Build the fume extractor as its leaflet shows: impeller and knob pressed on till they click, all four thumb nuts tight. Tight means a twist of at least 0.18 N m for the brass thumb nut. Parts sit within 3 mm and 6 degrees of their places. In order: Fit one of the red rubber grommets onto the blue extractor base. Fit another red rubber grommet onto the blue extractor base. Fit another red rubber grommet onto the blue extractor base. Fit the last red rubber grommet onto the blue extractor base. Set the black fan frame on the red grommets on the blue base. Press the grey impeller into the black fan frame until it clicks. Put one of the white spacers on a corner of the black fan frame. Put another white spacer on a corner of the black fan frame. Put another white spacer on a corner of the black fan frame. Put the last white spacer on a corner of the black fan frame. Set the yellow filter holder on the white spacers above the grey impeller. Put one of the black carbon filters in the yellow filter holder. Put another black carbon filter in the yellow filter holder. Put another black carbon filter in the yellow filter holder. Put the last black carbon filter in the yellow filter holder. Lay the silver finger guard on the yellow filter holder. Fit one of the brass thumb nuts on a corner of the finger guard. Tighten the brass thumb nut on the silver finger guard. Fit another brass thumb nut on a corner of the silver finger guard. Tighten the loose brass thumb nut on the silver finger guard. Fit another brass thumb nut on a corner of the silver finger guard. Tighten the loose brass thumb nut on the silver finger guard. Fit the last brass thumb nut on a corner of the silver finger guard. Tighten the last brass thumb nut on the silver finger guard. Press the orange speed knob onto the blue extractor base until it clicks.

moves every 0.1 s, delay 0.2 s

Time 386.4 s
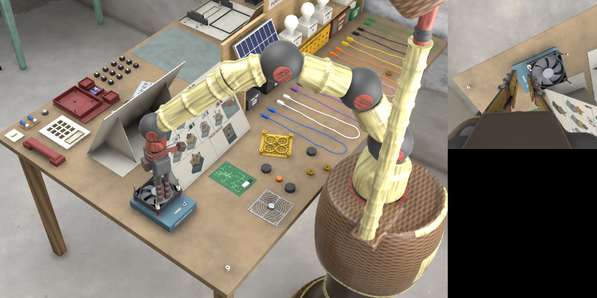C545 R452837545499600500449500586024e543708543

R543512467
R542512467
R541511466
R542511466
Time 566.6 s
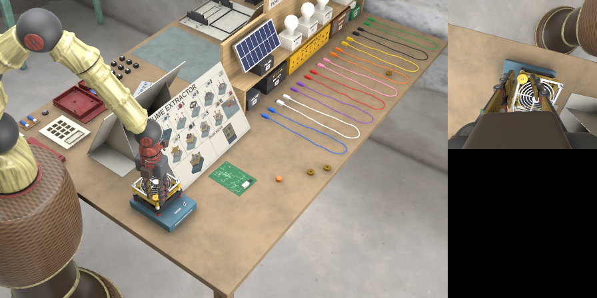C545 R448846551500600500404500528036e387692551

hold
R498498500500500500474
hold
hold
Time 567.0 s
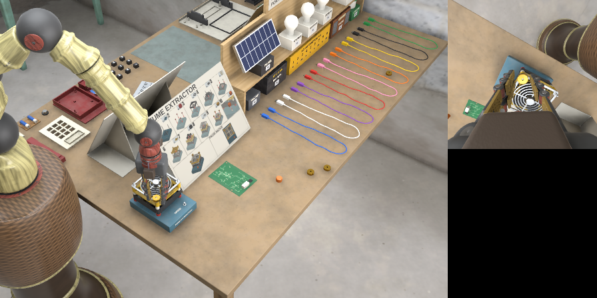C545 R448846551500600500401500512036e387692551

hold
hold
hold
hold
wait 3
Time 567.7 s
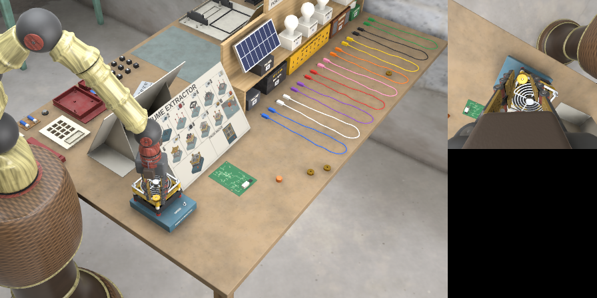C545 R448846551500600500401500512035e387692551

hold
hold
R500498500500504500500
R500498500500520500500
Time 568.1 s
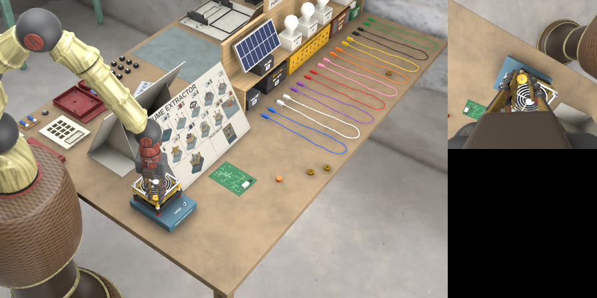C545 R447846551500600500401500512023e387692551

R500498500500538499500
R500498499500547499500
R499498499500549499500
R499499499500550500500
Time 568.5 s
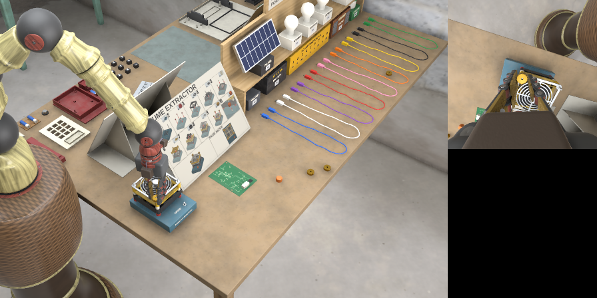C545 R448846551500600500408500539023e387692551

R500499500500546500500
R499499499500529500500
hold
hold
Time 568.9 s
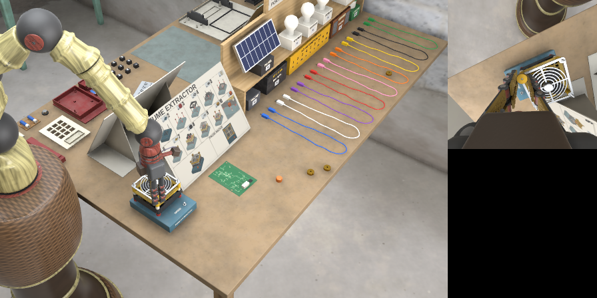C545 R448846551499600500456500590023e387692551

hold
R498498500500509500500
R498498500500517500500
R498498500500513500500
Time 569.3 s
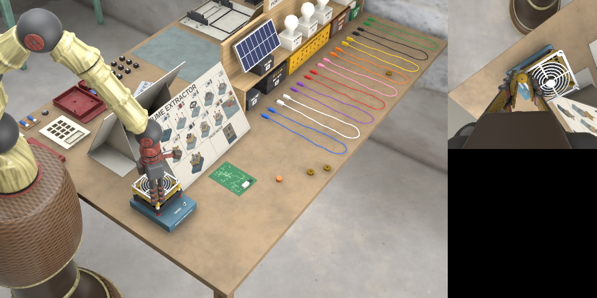C545 R448846551500600500464499593022e387692551

hold
hold
R498498500500502500513
hold
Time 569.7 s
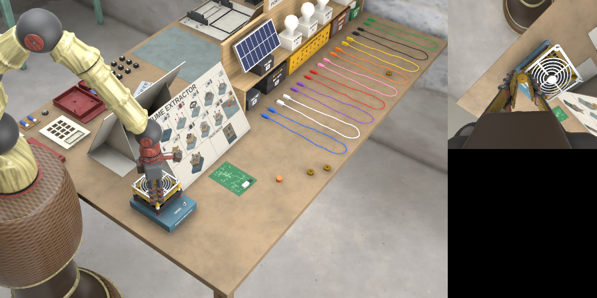C545 R448846551500600500478500598023e387692551

hold
hold
hold
hold
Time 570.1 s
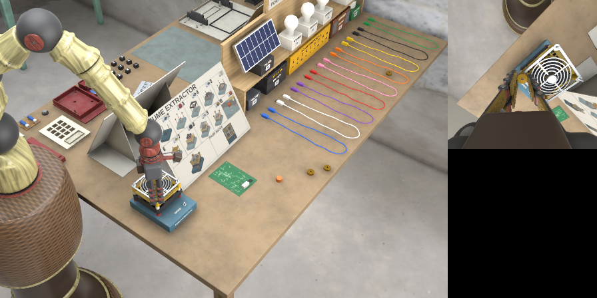C545 R448846551500600500479500598023e387692551

hold
hold
hold
hold
R499489500
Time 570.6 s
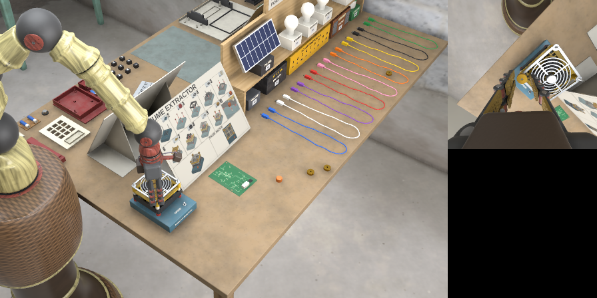C545 R448846551500600500480500598036e387692551

R499479500
R499474499
R498476499
R498485500
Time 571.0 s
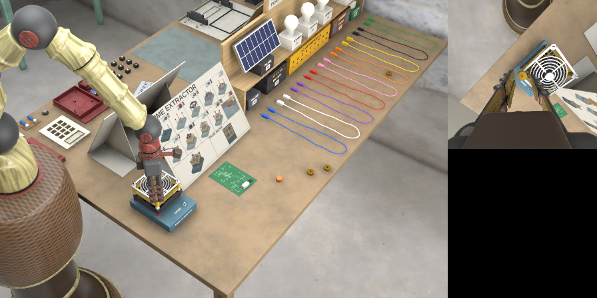C545 R448841551500600500480500598036e384690551

R499495500
hold
hold
hold
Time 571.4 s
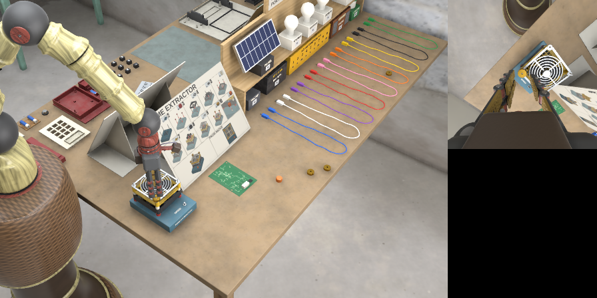C545 R448836551500600500480500598036e380687551

B500498499
B499495499
B498491499
B498486499
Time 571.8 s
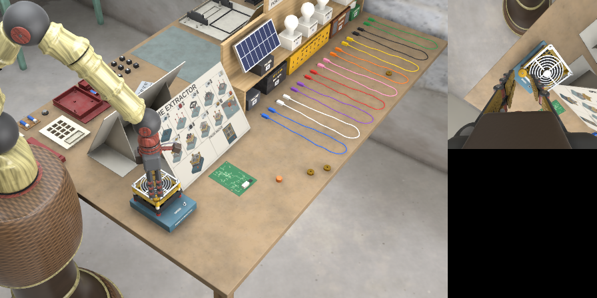C545 R448836551500600500480500598036e381687551

B497482499
B496478499
B496475498
B495471498
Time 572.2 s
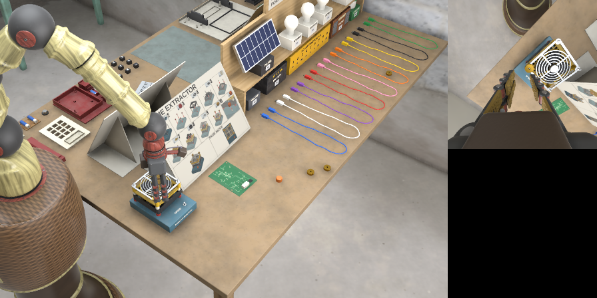C545 R452836546500600500480500598036e385687547

B495468498
B494465498
B493461497
B493458497
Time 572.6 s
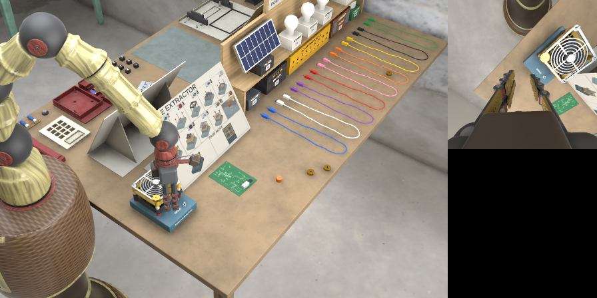C545 R462836536500600500481500598036e394687538

B493456497
B492453497
B492451497
B491449496
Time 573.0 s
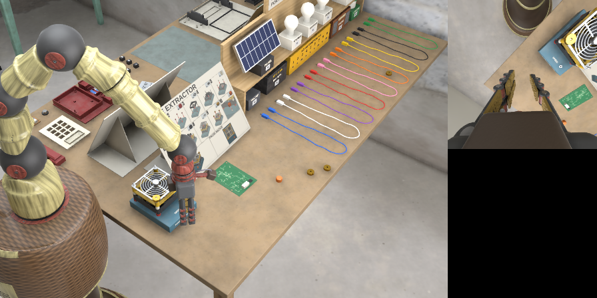C545 R476836522500600500481500598036e407687525

B491447496
B491446496
B491445496
B490444496
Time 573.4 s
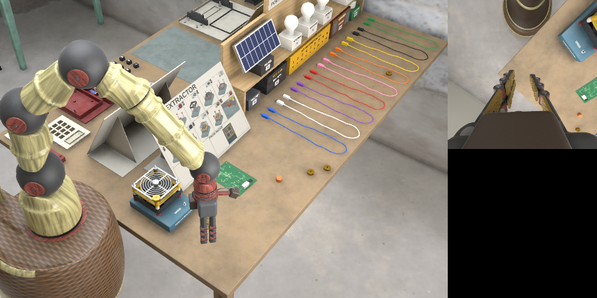C545 R492836505500600500483500598036e423687509

B490443497
B490442497
B490442496
B490443496
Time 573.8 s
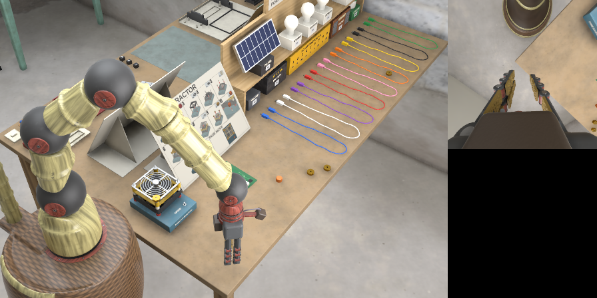C545 R510836486500600500484500599036e441687491

B491444496
B491445496
B491446496
B491447496
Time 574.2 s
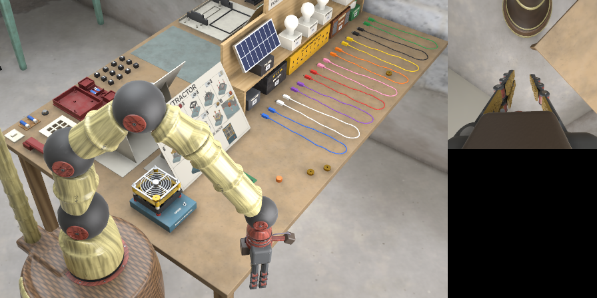C545 R526836469500600500485500599036e458687473

B491448497
B491450497
B492453497
B493455497
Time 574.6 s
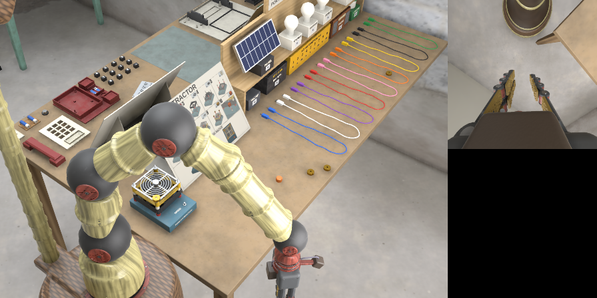C545 R544836449500600500486500599036e475687456

B493458497
B493461497
B494464497
B494467498
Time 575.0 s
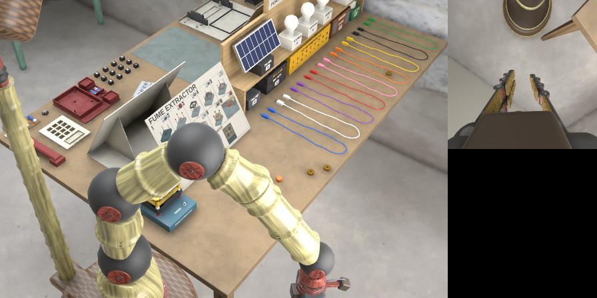C545 R556836435500600500487500599036e488687441

B495470498
B496474498
B496478498
B497481499
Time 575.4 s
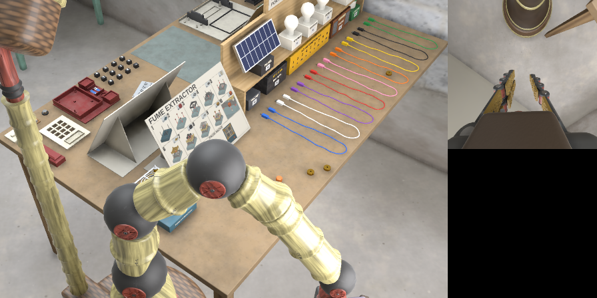C545 R567836422500600500487500599036e498687429

B498485499
B498489499
B498493500
hold
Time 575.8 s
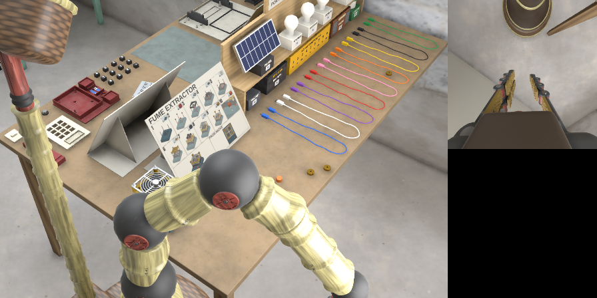C545 R572836416500600500488500599036e504687423

B500498503
B501495509
B501491517
B500487524
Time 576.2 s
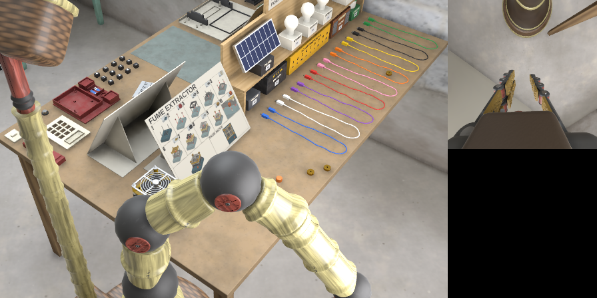C545 R573836416500600500487500599036e505687421

B500484530
B501480536
B501476542
B501473549
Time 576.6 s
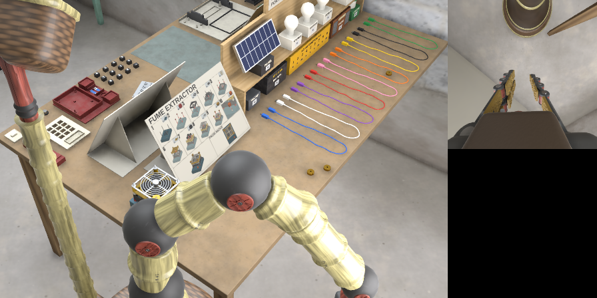C545 R578836421500600500480500598036e510687422

B501470555
B502466559
B502464564
B502462569
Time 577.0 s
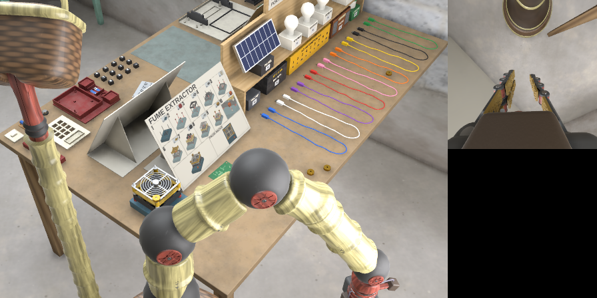C545 R585836431500600500467500594036e519687423

B503459573
B503457576
B503456578
B503455581
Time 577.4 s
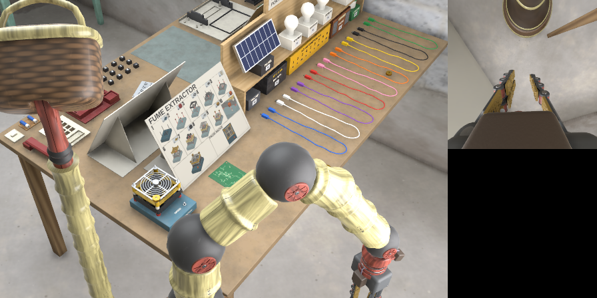C545 R595836451500600500446500584036e531687427

B504453583
B504453584
B503453585
B503452585
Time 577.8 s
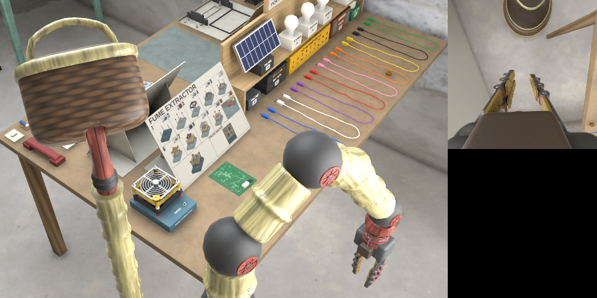C545 R600836471500600500429500571036e544687435

B504452584
B504453583
B503455582
B503456580
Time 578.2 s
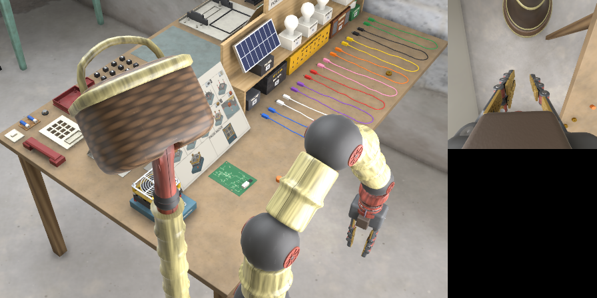C545 R600836499500600500412500548036e555687447

B503457577
B503458574
B503460570
B502463565
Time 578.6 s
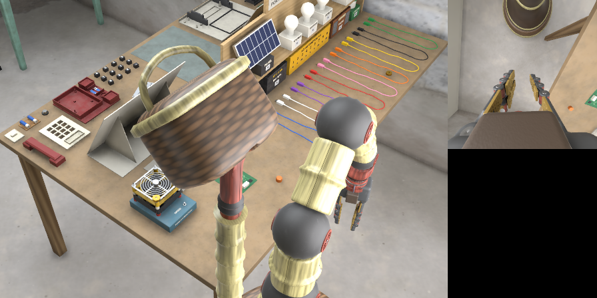C545 R593836521500600500403500525036e562687459

B502466561
B502469556
B501472550
B501475544
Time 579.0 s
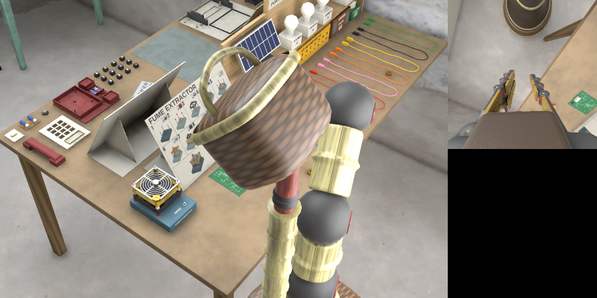C545 R585836538500600500400500506036e566687471

B501478539
B501482533
B500486526
B500489518
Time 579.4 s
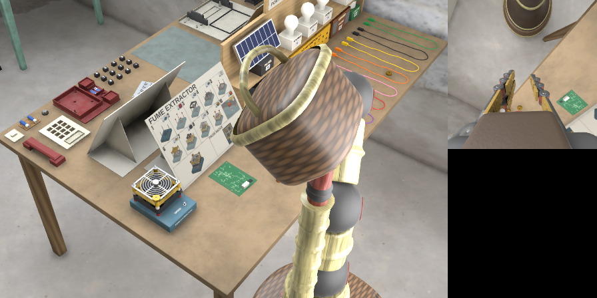C545 R577836547500600500400500493036e567687480

B500493512
hold
B501495501
B502486499
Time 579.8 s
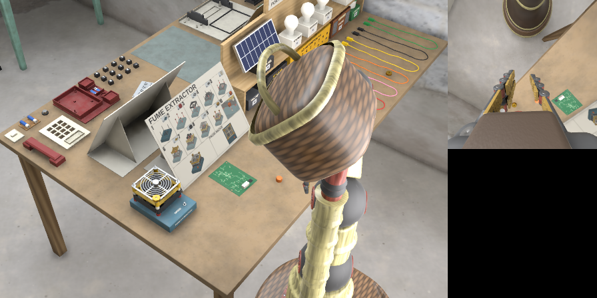C545 R574836551500600500401500488036e567687483

B504476500
B505466500
B506457500
B507449500
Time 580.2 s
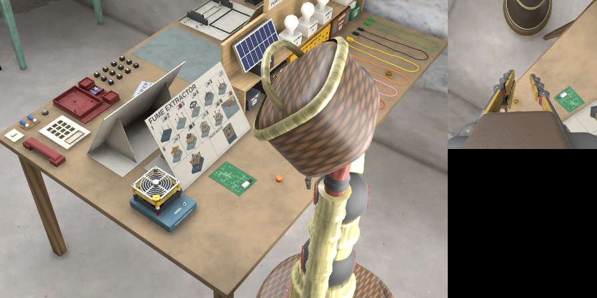C545 R577836557500600500401500488036e570687489

B508444500
B508441500
B509440500
B509440500
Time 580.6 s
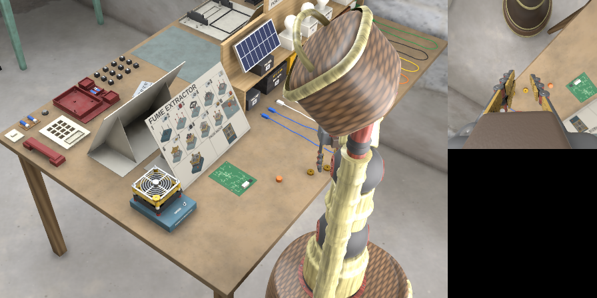C545 R589836577500600500401500488036e581687507

B508443500
B507448500
B506454500
B505463500
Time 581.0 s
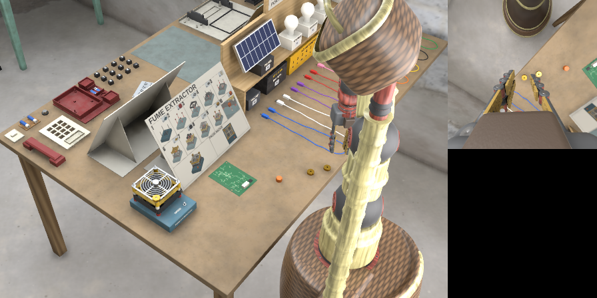C545 R602836599500600500401499488036e594687530

B504473500
B503483500
hold
hold
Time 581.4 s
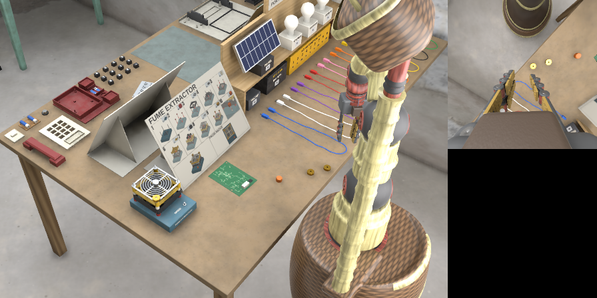C545 R609836612499600500401499488036e602687543

hold
hold
hold
hold
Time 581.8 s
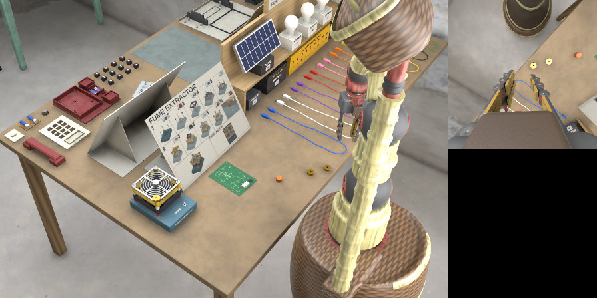C545 R609836612500600500401500488036e603687545

hold
hold
R499492498500500500503
R498487499500499500500
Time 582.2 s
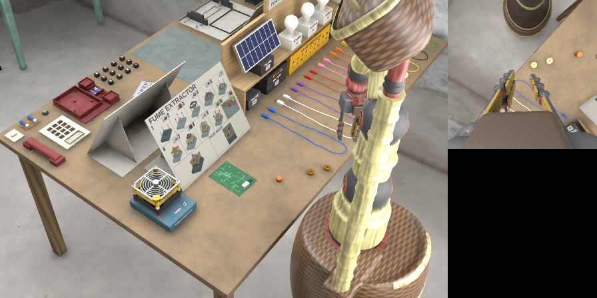C545 R610836613500600500401500488036e603687546

R498489499500495499500
R498496498500490500500
R498500498500486500503
R499501499500483500500
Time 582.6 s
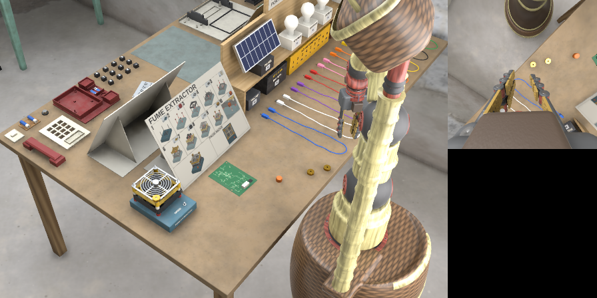C545 R609833612500600500401500483036e603685543

R498502499500481500500
R497503498500481500500
R497504498500481500500
R497505499500481500500
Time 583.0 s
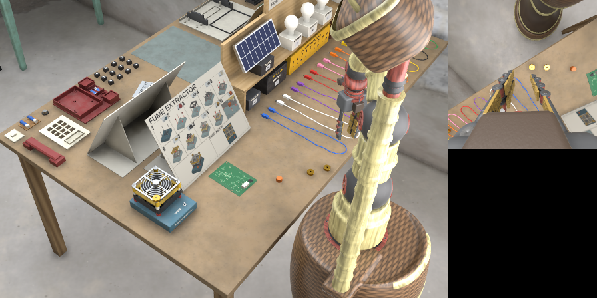C545 R608834613500600500408500461039e602686544

R497506499501481500500
R496506499501481501500
R496506498500481501500
R497506498500481500500
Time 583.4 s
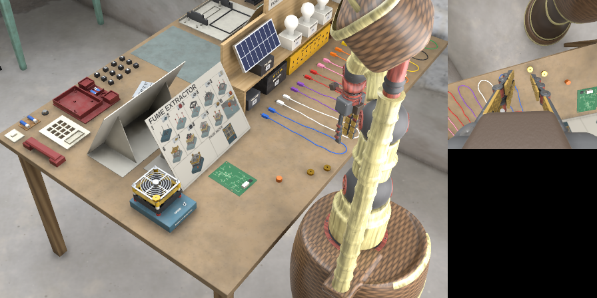C545 R606837612500600500425500434039e602687546

R497506498500481500500
R496506498500481500500
R496506499500481500500
R497506499500481500500
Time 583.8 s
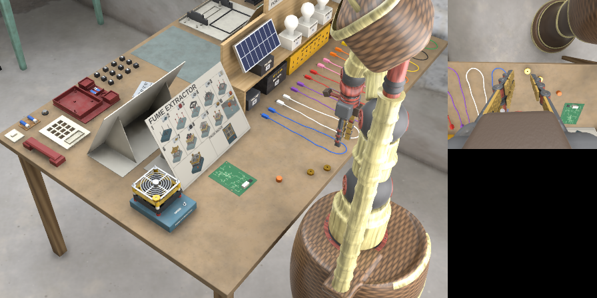C545 R605840612500600500447500415039e601688548

R497506499501481500500
R497506499501481500500
R496506498500482500500
R496506498500482500500
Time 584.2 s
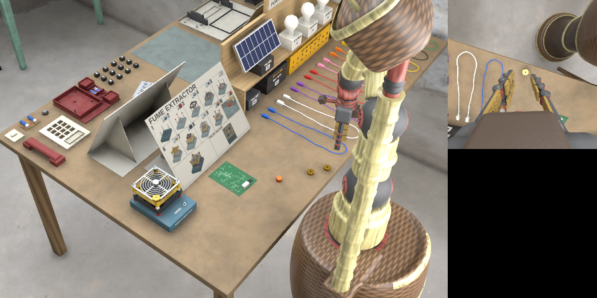C545 R603844612500600500474500403039e601690550

R497506499500481500500
R497506499500481501500
R497506498500481501500
R497506498501481500500
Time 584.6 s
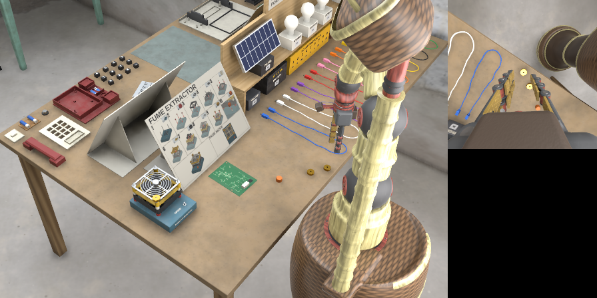C545 R601847612500600500502500400039e600692553

R496506499501481500500
R496506499500481500500
R497506499500481500500
R497506498500481500500
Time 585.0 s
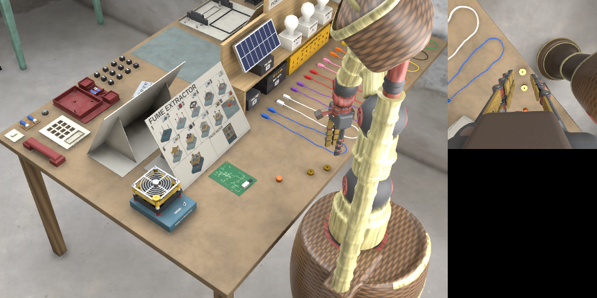C545 R600851612500600500531500405039e599694555

R496506498500481500500
R496506498500482500500
R497506498500482500500
R497505499501483500500
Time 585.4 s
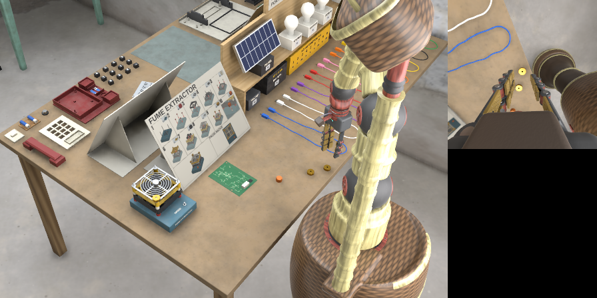C545 R598854612500600500557500418039e599696557

R498503499501487501500
R499502498500491501500
R500500499500496500500
hold
